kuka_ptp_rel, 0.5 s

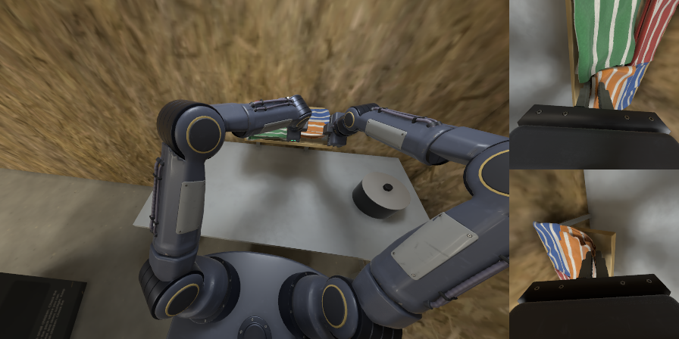R joints 2 26 9 90 -30 34 -72, 614 -201 326, 56 12 -82, -82 0 -57, 6. L joints -34 47 1 72 -43 44 -37, 618 -74 327, 57 -12 -81, 82 1 57, 14. Torso joints 584. Base. Head 8 52. Camera 48 9 791, 61 9 -79, 14 -99 0

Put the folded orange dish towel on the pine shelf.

R: PTP_REL {A1 0.75, A2 -2.44, A3 0.31, A4 2.81, A5 0.49, A6 -0.48, A7 -0.45}
R: GRIP(19.5)
L: PTP_REL {A1 -1.72, A2 -1.39, A3 -0.57, A4 2.37, A5 -0.48, A6 0.06, A7 2.13}
L: GRIP(17.4)
